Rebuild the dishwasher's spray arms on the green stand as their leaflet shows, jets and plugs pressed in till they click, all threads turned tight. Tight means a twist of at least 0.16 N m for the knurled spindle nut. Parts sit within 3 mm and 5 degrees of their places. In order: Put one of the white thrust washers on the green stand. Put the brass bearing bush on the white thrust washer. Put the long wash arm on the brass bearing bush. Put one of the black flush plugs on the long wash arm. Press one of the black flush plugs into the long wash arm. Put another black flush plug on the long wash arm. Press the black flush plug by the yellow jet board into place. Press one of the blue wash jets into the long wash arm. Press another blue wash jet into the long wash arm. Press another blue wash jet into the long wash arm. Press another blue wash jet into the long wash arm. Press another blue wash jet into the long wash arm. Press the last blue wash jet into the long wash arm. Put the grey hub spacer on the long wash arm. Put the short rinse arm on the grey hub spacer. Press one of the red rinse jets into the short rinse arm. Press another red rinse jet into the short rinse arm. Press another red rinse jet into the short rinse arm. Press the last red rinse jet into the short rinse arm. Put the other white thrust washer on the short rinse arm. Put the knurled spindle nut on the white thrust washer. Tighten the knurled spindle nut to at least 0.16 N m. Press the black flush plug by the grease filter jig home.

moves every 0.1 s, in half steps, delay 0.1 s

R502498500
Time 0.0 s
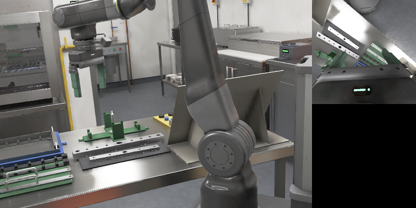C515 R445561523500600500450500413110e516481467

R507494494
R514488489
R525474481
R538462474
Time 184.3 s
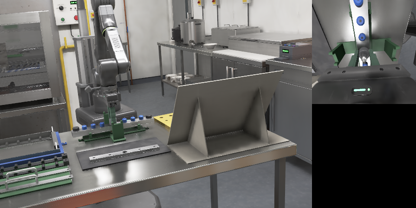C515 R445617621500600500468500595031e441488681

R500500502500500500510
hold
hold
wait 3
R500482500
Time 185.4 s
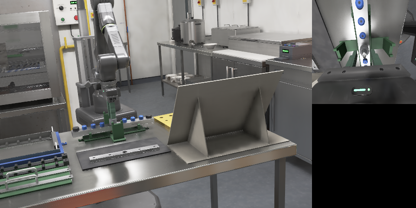C515 R445610620500600500468500595041e439486686

R509452465500500500505
R513480452
R516502440
R519520425
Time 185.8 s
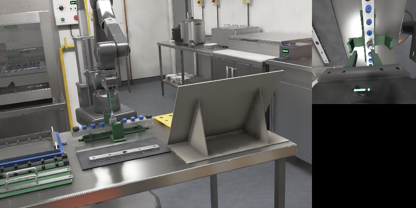C515 R447599613500600500468500595041e438486687

R523532414500502500500
R524538409
R524536407
R524536407
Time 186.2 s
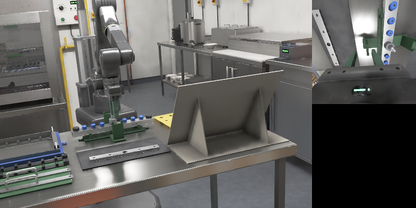C515 R452605594499600501468499595046e444494670

R524536409498502498500
R526536409
R524534409
R522536418
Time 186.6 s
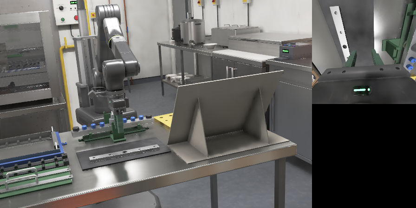C515 R458613573500600501469499595046e449508653

R518534431498502500500
R512530457
R506524480
R501510496
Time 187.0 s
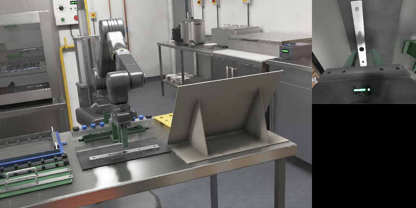C515 R462621558500600501470499595046e452522641

R500502500
R500498502
hold
hold
hold
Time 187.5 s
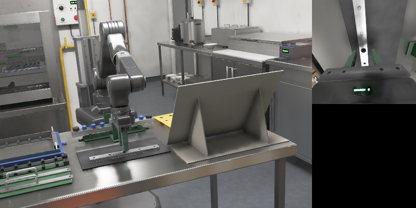C515 R462623557500600500470500595046e453523640

R500510502
R500522500
R502528500
R502524500
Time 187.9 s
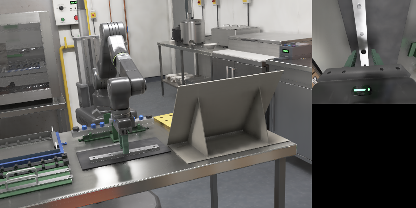C515 R462626557500600500470500595046e453525639

R500514502
hold
hold
R500498502500502500460
R500500502500502500460
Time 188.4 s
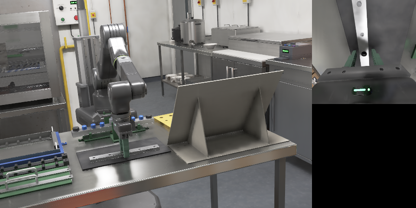C515 R462629557500600500470500595046e453526638

R500498502500500500460
hold
R500498502500500500460
hold
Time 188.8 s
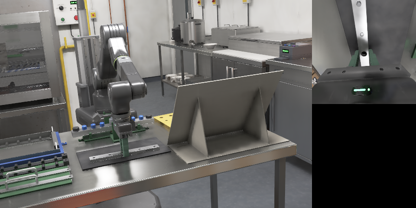C515 R462629557500600500471500596028e453526638

hold
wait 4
R499484504
R498466509
R493450526
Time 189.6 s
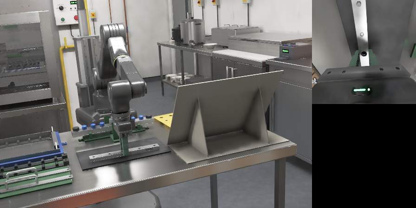C515 R462627557500600500471500596028e453526638

R488444543500502500500
R488452549500510500500
R489466547500522500500
R490476541500530500500
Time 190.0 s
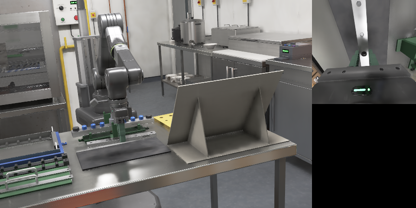C515 R460617566500600500476500597028e451516646

R491480535500536500500
R493482534502538500500
R491482537500536500500
R490482541500536500500
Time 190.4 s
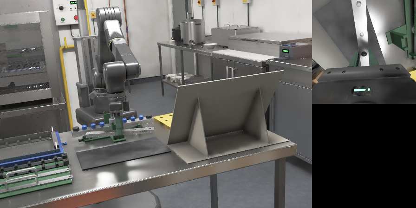C515 R458613573500600500504500600028e449509652

R489480545500538500500
R488478549500538500500
R488478551500536500500
R487478554502536500500
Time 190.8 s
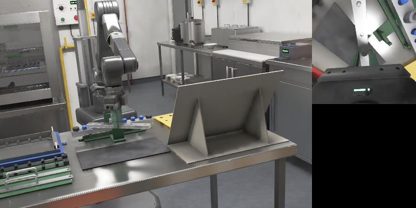C515 R455609583500600499532500595028e447502660

R485478556502538500500
R485478556500538500500
R487480554500536500500
R488482549500536500500
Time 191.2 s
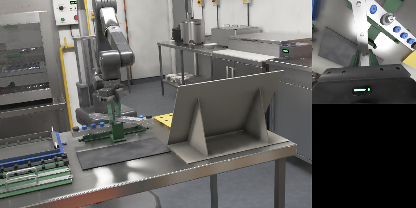C515 R452605595501600500558500581028e444495670

R489482545500538500500
R490484543502538500500
R490486539502538500500
R491488535500536500500
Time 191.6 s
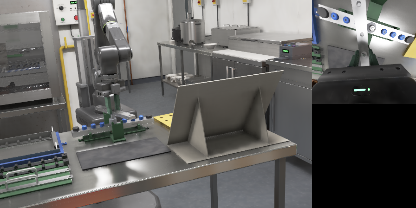C515 R449602605501600500579499561028e441490679

R493488534500536500500
R491490537500534502500
R490490539500530502500
R487492548500518500500
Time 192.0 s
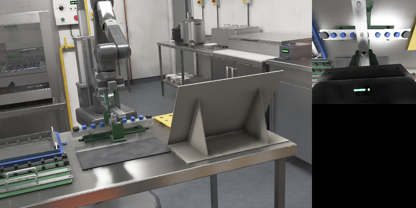C515 R447600612500600500593500537028e439487685

R487498554
R490506539
R495514517
R499512504
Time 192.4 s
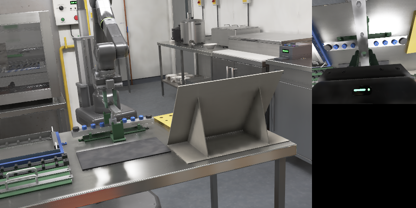C515 R445601621500600500595500533028e437484692

hold
hold
hold
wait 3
R500506502
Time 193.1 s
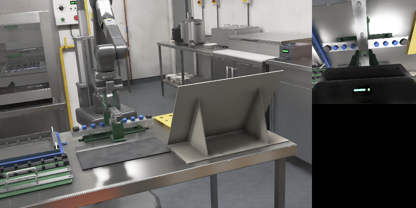C515 R445602621500600500594500533028e437484692

R500514502500502500500
R500518502
R500516502
R500516502
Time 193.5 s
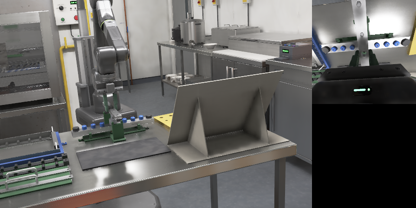C515 R445605621500600500595500532028e438485690

R500518502
R500518502
R500516502
R500516502
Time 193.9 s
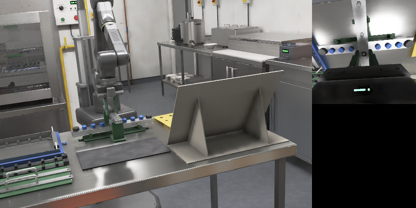C515 R445609621500600500595500532028e439486687

R498514502
R498508502
hold
hold
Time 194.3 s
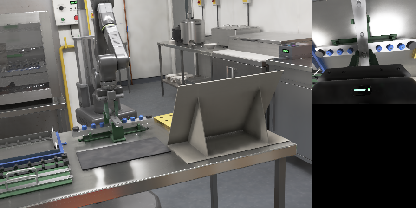C515 R445612621500600500595500532028e439487685

R500500502500500500510
R500500502500500500509
hold
hold
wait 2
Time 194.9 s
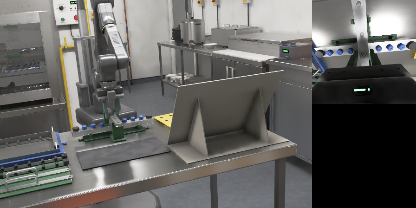C515 R445612621500600500595500532037e439487685

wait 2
R500482500
R500462502
R508448509
R519446514
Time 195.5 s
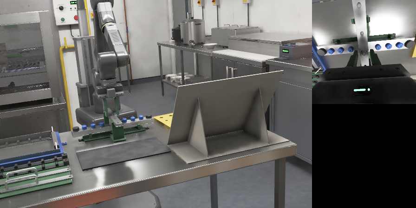C515 R445608621500600500595500532037e438486688

R535458523
R552478532500500500494
R568498545
R582512553
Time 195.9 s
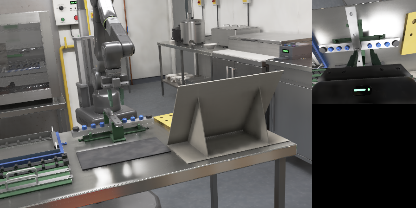C515 R453600626500600500595500532037e438483696

R587520558
R589522557
R589520557
R589520557
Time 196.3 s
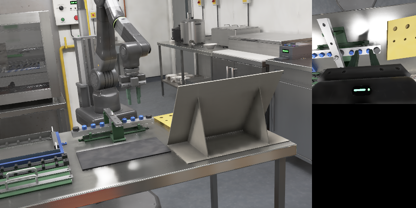C515 R472603638499600500595501532031e444483700

R589520557
R589522557
R589522557
R589520557
